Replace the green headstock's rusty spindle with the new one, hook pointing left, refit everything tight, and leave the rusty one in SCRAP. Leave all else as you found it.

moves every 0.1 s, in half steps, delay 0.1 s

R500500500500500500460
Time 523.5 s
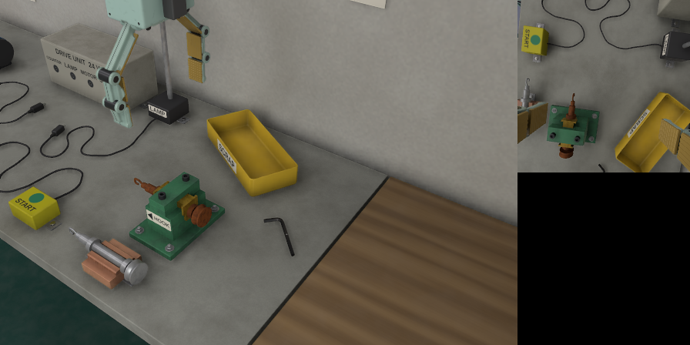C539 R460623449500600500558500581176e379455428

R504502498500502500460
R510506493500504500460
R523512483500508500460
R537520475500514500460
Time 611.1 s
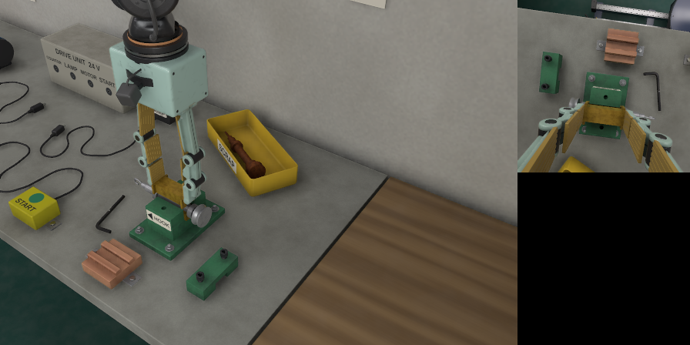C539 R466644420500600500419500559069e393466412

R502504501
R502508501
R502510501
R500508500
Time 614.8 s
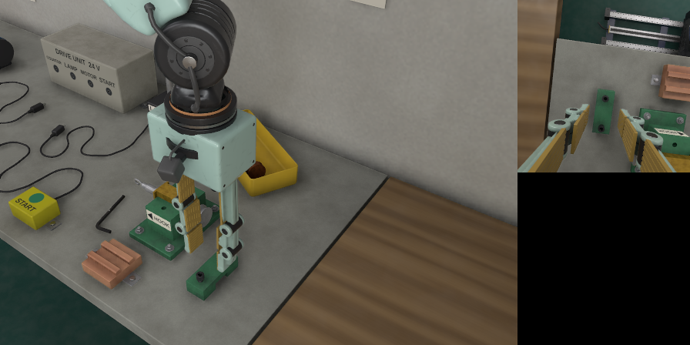C539 R483652388499600501419499559052e403479391

R499512502
hold
hold
R500500500
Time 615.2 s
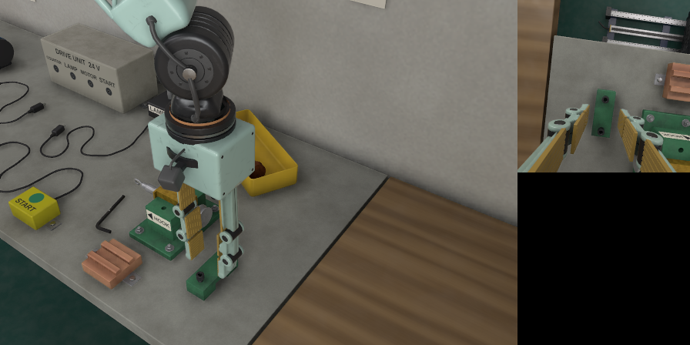C539 R483654388500600500419500559052e405481392

R500502500
R500510500500498500500
R501520498
R501530498
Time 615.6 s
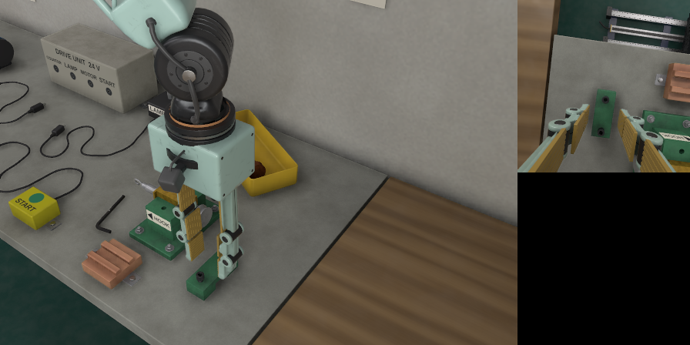C539 R483656388500600500419500558052e405482392

R500532500
R500524500
R500512500
R500502500
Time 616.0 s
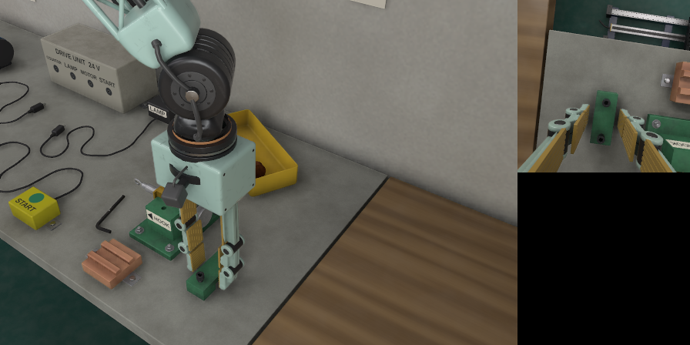C539 R484661388500600500418500558052e408486392

R500500500500500500477
hold
hold
hold
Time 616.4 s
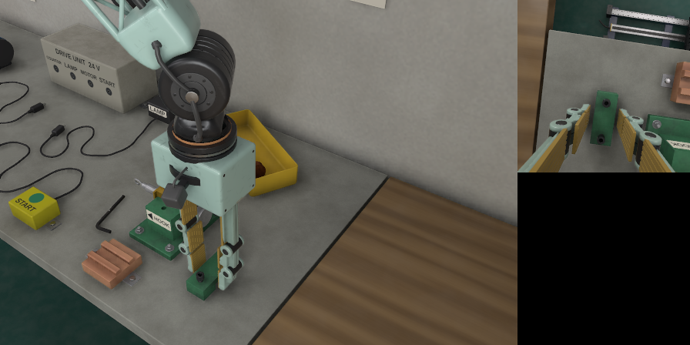C539 R484661388500600500418500558043e408486392

hold
hold
hold
hold
R500488500
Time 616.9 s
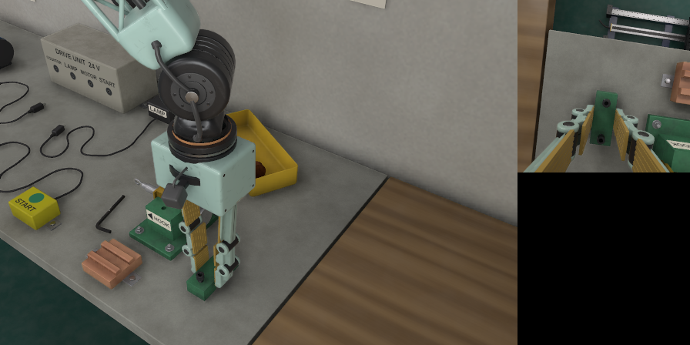C539 R484661388500600500418500558035e408486392

R500472500
R500442500
R500420500
R500412500
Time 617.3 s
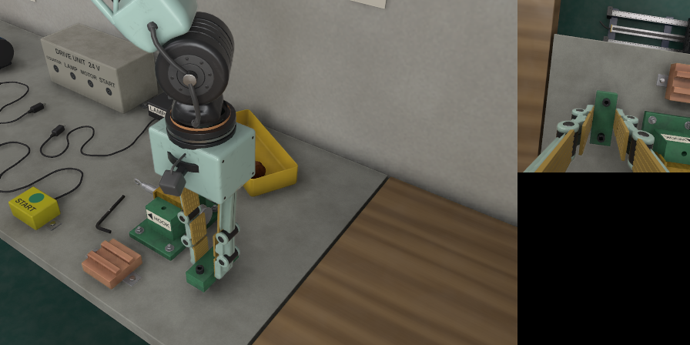C539 R484654388500600500419500558035e406482392

R499416502
R494438511
R486458525
R476480547
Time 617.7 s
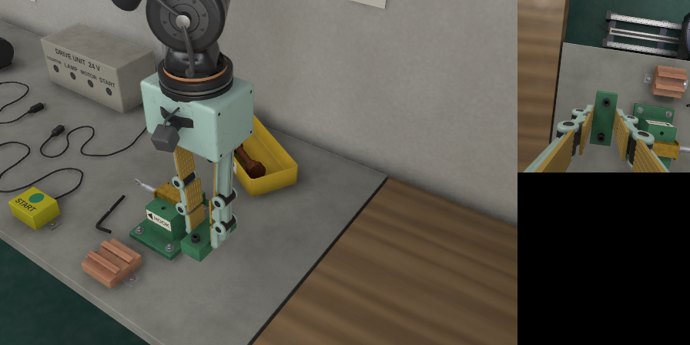C539 R483639389500600500419500558035e399472393

R464492566
R459498580
R457496583
R456496580
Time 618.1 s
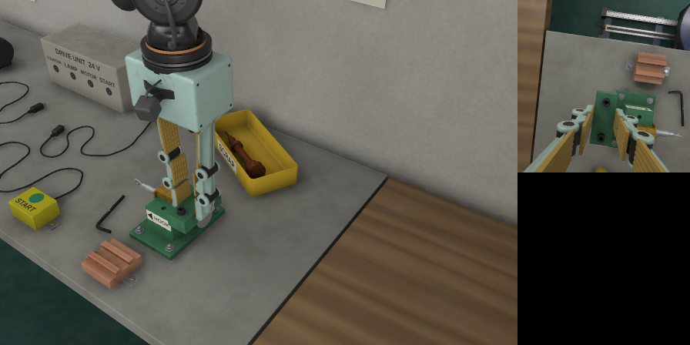C539 R475638403501600499419501558035e394467401

R460498572
R470504552
R482510534
R491514515503502502500
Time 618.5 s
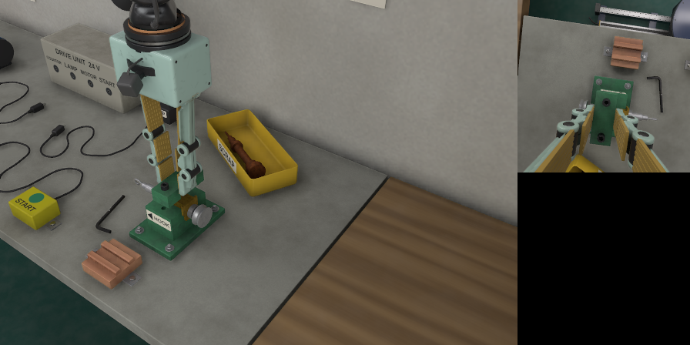C539 R468638417501600499419501558035e391464410

R496514505
hold
R501500498
R500496500
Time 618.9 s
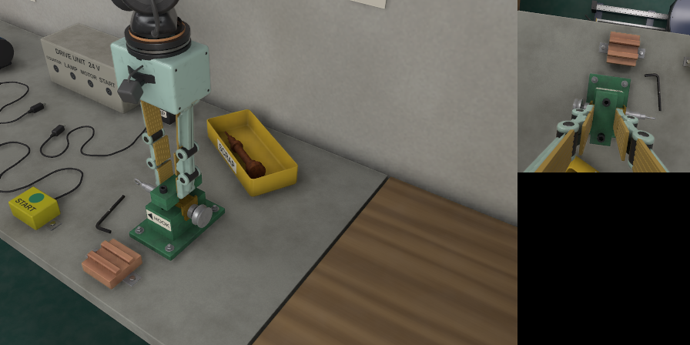C539 R467641418500600500419500559035e392465411

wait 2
R500500500
R500506500
R498514499
R498516499
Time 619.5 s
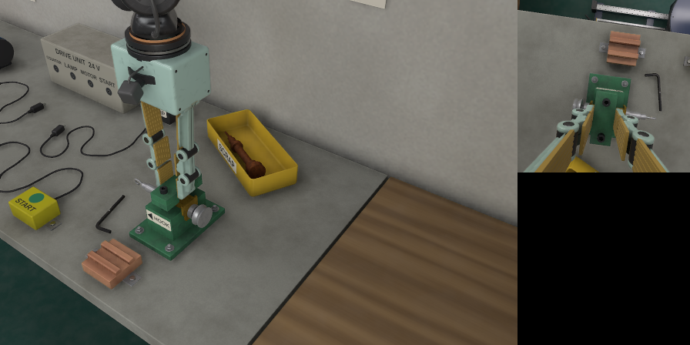C539 R467642418500600500419500559035e393466411

R500514500
R500508500
R500502500
hold
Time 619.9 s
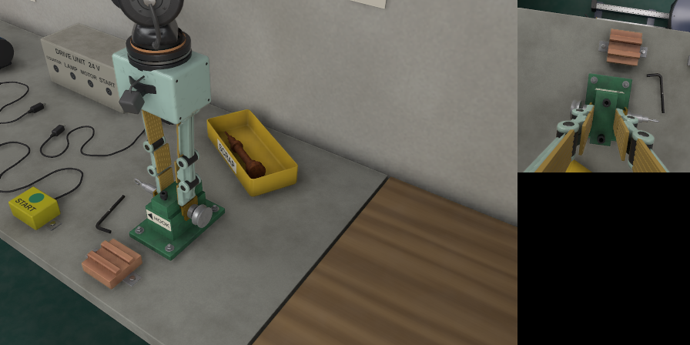C539 R467646418500600500419500559035e394468411

hold
R500500500500500500513
hold
hold
hold
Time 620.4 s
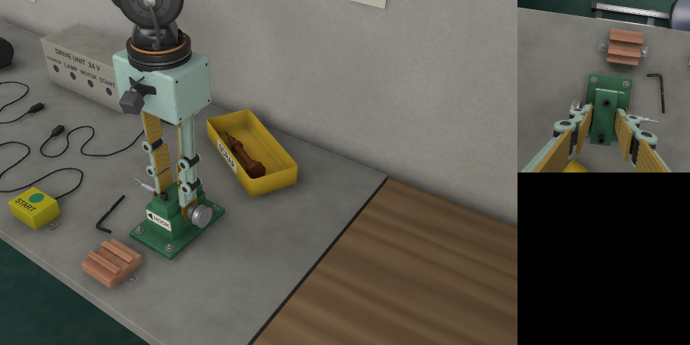C539 R467646418500600500419500559048e395468411

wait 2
R500492500
R500482500
R500470500
R500466500500500500474
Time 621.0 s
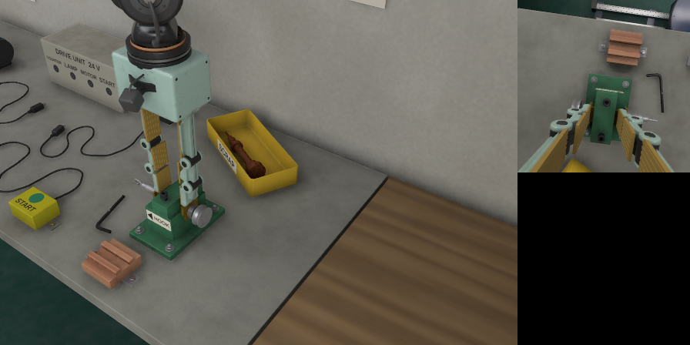C539 R467644418500600500419500559048e394467411

R500470500
R502478501
R505490506
R509496515
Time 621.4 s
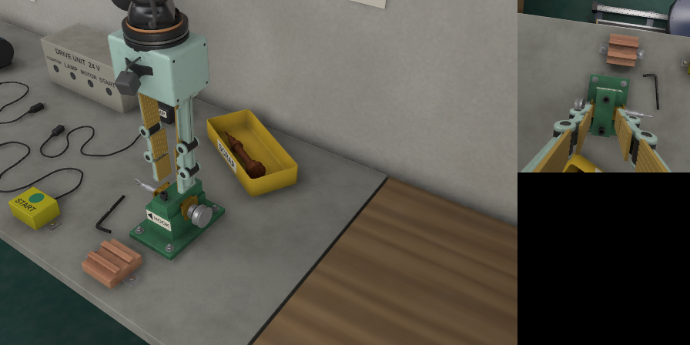C539 R467638418500600500419500559035e391463410

R516500522
R519500527
R517500523
R514502518
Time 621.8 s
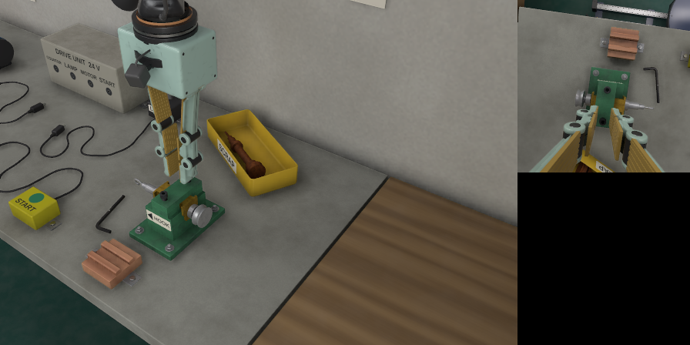C539 R470637422500600500419500559022e392465413

R508504509
R502510504
R500514500
R500516500
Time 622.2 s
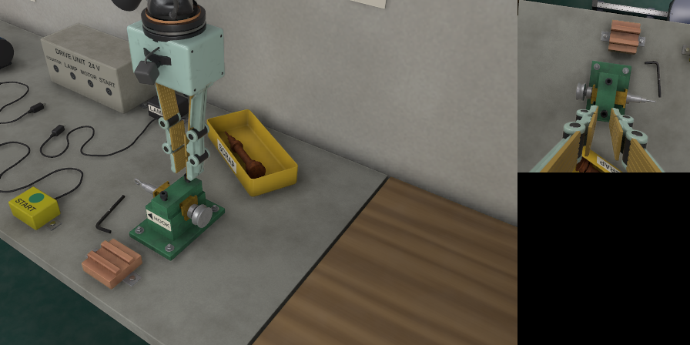C539 R472638425500600500419500559022e393467415

R500512500
R500506500
R500502500
hold
